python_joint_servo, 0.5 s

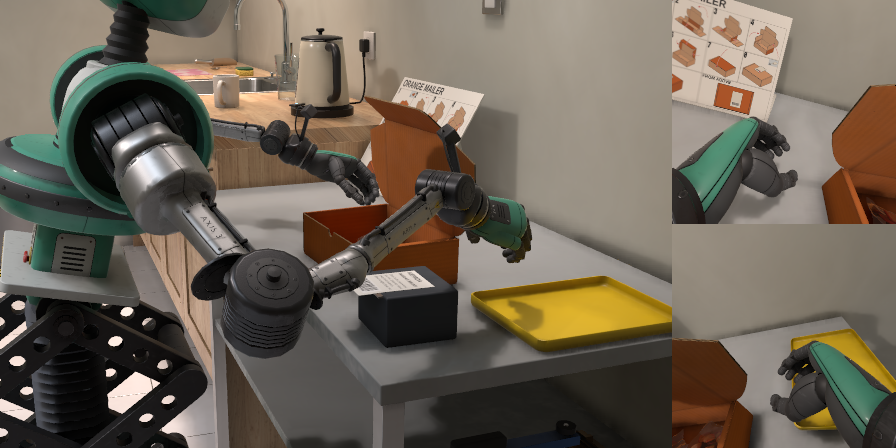R joints 40 54 -24 109 60 -47 65, 613 -187 878, 21 73 -65, 96 -28 0, 30, tips 15 24 124, 21 69 125, 4 70 125, -13 70 122, -28 72 109. L joints 34 80 -34 114 57 -24 84, 580 269 847, 32 -69 -64, -91 -41 -1, 30, tips 15 -25 124, 21 -69 125, 4 -69 125, -12 -70 121, -27 -72 109. Torso joints 158. Base. Camera -42 -1318 1249, 32 91 -26, 94 -33 0
right.servo_j([0.690, 0.942, -0.410, 1.910, 1.039, -0.824, 1.132])
right.gripper.move(0.030)
right.move_thumb(0.015, 0.024, 0.124)
right.move_index(0.021, 0.069, 0.125)
right.move_middle(0.004, 0.070, 0.125)
right.move_ring(-0.013, 0.070, 0.122)
right.move_little(-0.028, 0.072, 0.109)
left.servo_j([0.595, 1.399, -0.590, 1.993, 1.001, -0.421, 1.474])
left.gripper.move(0.030)
left.move_thumb(0.015, -0.025, 0.124)
left.move_index(0.021, -0.069, 0.125)
left.move_middle(0.004, -0.069, 0.125)
left.move_ring(-0.012, -0.070, 0.121)
left.move_little(-0.027, -0.072, 0.109)
torso.move(0.158)
base.move(0.000, 0.000, 0.000)

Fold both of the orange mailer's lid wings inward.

right.servo_j([0.666, 0.899, -0.400, 1.876, 1.027, -0.840, 1.096])
right.move_middle(0.004, 0.069, 0.126)
left.servo_j([0.531, 1.344, -0.537, 1.960, 1.029, -0.441, 1.395])
left.move_thumb(0.015, -0.024, 0.124)
left.move_little(-0.027, -0.071, 0.109)
torso.move(0.181)
